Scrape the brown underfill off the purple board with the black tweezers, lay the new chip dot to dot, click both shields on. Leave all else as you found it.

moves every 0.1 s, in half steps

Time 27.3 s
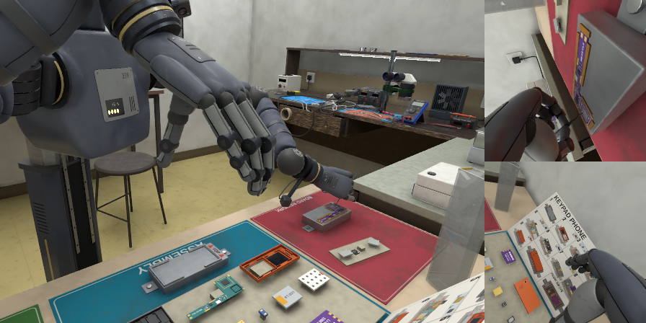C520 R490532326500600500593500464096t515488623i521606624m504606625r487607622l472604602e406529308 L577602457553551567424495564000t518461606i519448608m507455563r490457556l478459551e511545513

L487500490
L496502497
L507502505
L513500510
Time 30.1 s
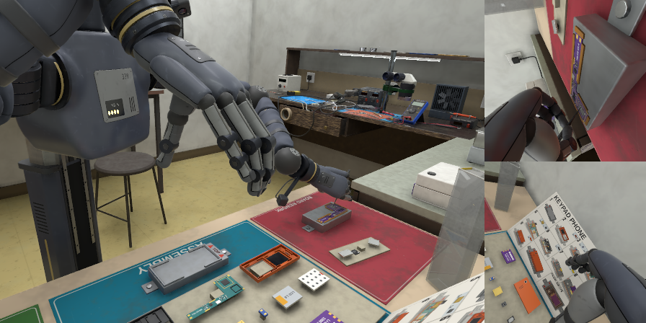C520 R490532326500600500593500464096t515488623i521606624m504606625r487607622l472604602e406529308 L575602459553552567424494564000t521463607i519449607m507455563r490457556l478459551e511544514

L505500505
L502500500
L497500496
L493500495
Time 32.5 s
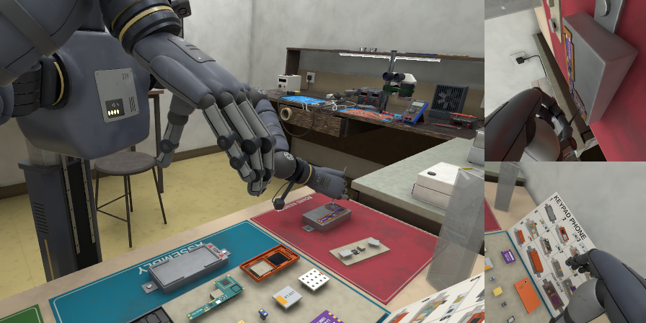C520 R490532326500600500593500464096t515488623i521606624m504606625r487607622l472604602e406529308 L573601459556544570423495564000t521462607i519449607m507455563r490457556l478459551e511546513

L505498507
L505500509e502492500
L503502504
L502502500
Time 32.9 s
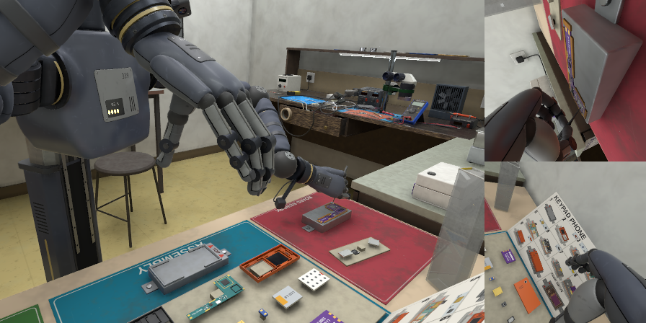C520 R490532326500600500593500464096t515488623i521606624m504606625r487607622l472604602e406529308 L574601460556544570423495564000t521462607i519449607m507455563r490457556l478459551e511544514

L498504498
L495502495
L493502493
L495500493
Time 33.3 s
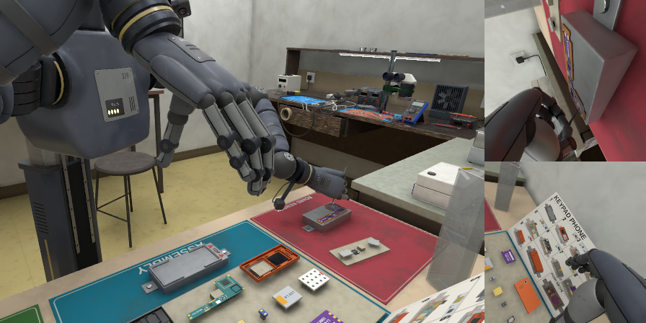C520 R490532326500600500593500464096t515488623i521606624m504606625r487607622l472604602e406529308 L573602459556544570423495564000t520462607i519449607m507455563r490457556l478459551e511545513

L498496498
L502490502
L505486507
L509486507
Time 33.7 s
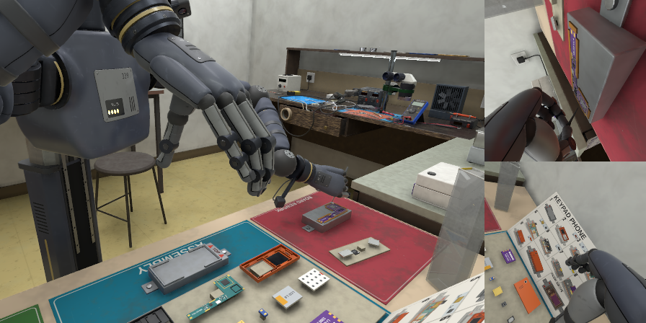C520 R490532326500600500593500464096t515488623i521606624m504606625r487607622l472604602e406529308 L574599460556544570423495564000t520462607i519449607m507455563r490457556l478459551e511544514

L507492505
hold
L500500500500500498500
hold
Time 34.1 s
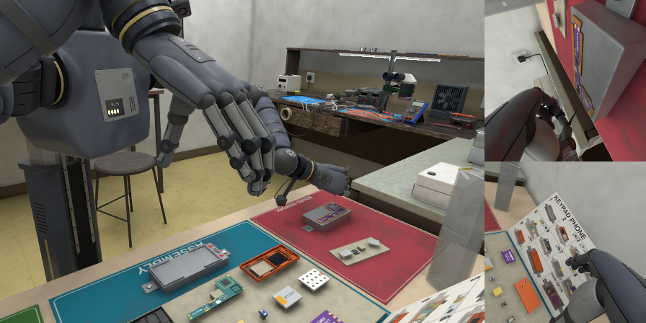C520 R490532326500600500593500464096t515488623i521606624m504606625r487607622l472604602e406529308 L575599460556544570423496564000t520462607i519449607m507455563r490457556l478459551e511544514

hold
L484500500493504507500
L466500500486506516500t500477482
L457502502479508519500
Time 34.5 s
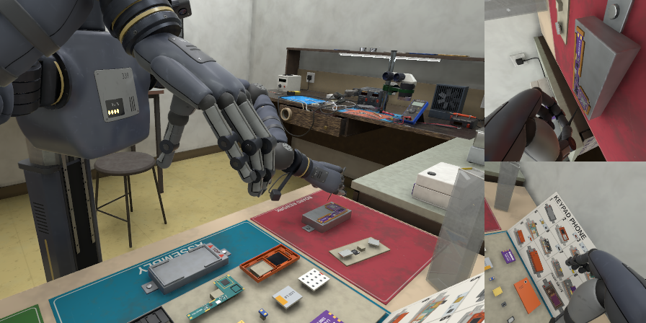C520 R490532326500600500593500464096t515488623i521606624m504606625r487607622l472604602e406529308 L570599460555553565426495567000t520462607i519449607m507455563r490457556l478459551e511543518

L453502502477508521500
L452502500477510521500
L452502500477510521500
L452502500477510523500e482484546
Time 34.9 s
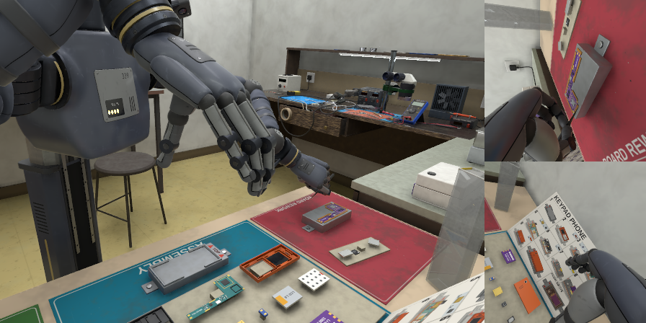C520 R490532326500600500593500464096t515488623i521606624m504606625r487607622l472604602e406529308 L559601460549572550432495573000t520462607i519449607m507455563r490457556l478459551e507541529

L452502500477510523500e482480544
L451504502477508521500
L453508502477508521500
L464522501482508518500
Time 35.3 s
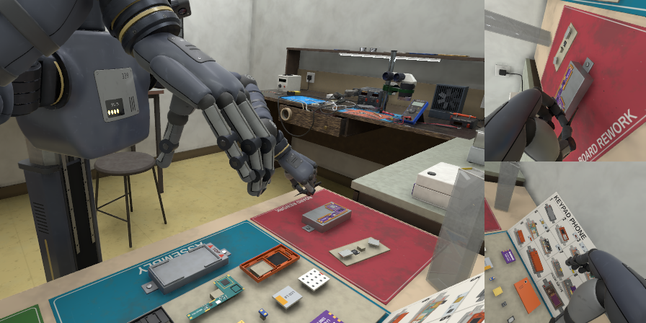C520 R490532326500600500593500464096t515488623i521606624m504606625r487607622l472604602e406529308 L548603459539586533438498578000t520462607i519449607m507455563r490457556l478459551e502538538

L476540501488504513500
L488550500495502507500
L498546500
L500534500
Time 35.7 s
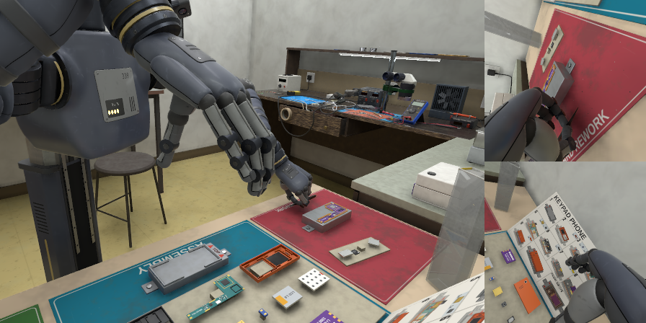C520 R490532326500600500593500464096t515488623i521606624m504606625r487607622l472604602e406529308 L545613459535589529439497579000t520462607i519449607m507455563r490457556l478459551e500542540

L500522500
L500510500
hold
hold
L498502502t499482487i503515489
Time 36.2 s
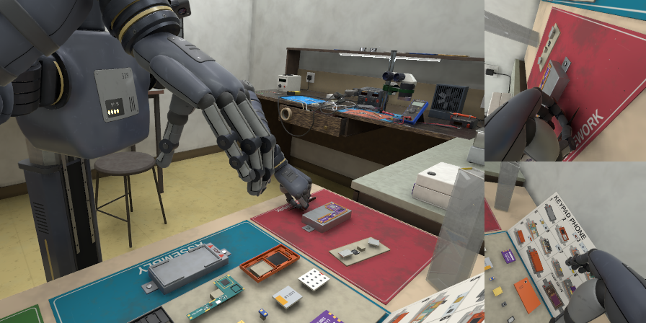C520 R490532326500600500593500464096t515488623i521606624m504606625r487607622l472604602e406529308 L545615459535589529439498579000t520462607i519449607m507455563r490457556l478459551e500543539

L497500504t499493496i501506497
Lt500501500i500499500
Lt500503500i499498500
Lt501504500i500497500
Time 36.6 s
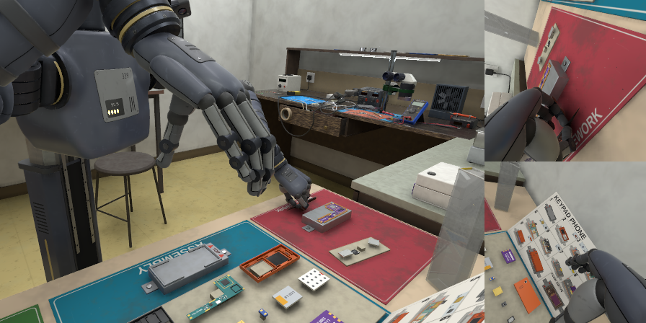C520 R490532326500600500593500464096t515488623i521606624m504606625r487607622l472604602e406529308 L545615459535589529439498579000t520464607i519447608m507455563r490457556l478459551e500543540

Lt500505500i499496500
Lt499509500i499489499m500502503r500502503l500500503
Lt498509500i499488499m500502507r500501503l500501503
Lt498504500i499492500m500501509r500502507l501502506
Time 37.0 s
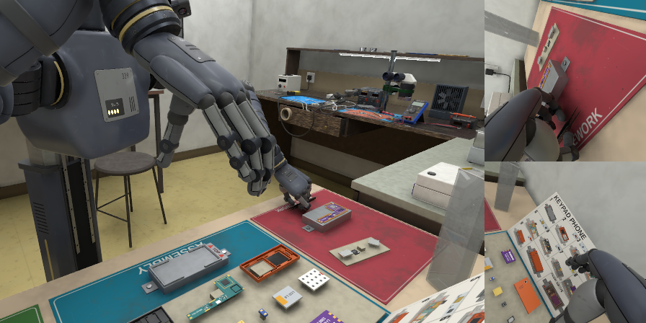C520 R490532326500600500593500464096t515488623i521606624m504606625r487607622l472604602e406529308 L545615459535589529439498579011t519473607i518436607m507457568r490458559l478459553e500543540

L500496500r500501503l500501504
L498480500m500499504l500500503
L500464498498500500500m500500502r500500502l500500502
L508456485496500501500t500499499m500500502r500500503
